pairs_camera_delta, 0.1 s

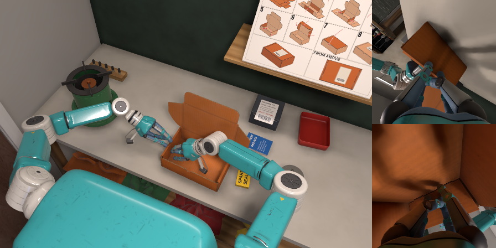R -32 115 1238, -61 23 75, -75 -46 -47, 0, tips 0 18 113, 18 0 131, 0 20 130, -18 0 131. L -80 65 1220, 78 60 18, -46 34 82, 0, tips 0 -21 110, 13 0 130, 0 -24 130, -18 0 131. Base. Camera 1945, 1 -60 -80

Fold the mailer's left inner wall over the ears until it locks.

R: position x=-1 y=+0 z=+0 rotation rx=+0.0 ry=+0.0 rz=+0.1 thumb thumb_x=+0 thumb_y=+4 thumb_z=-3 index index_x=+1 index_y=+0 index_z=+0 middle middle_x=+0 middle_y=-9 middle_z=+0 ring ring_x=-2 ring_y=+0 ring_z=+0 | L: position x=+2 y=+1 z=-1 rotation rx=-0.1 ry=+0.2 rz=+0.1 thumb thumb_x=+0 thumb_y=-1 thumb_z=-1 index index_x=+8 index_y=+0 index_z=+0 middle middle_x=+0 middle_y=+2 middle_z=-1 ring ring_x=+0 ring_y=+0 ring_z=+0 | base forward=+0 left=+0 turn_left=+0.0
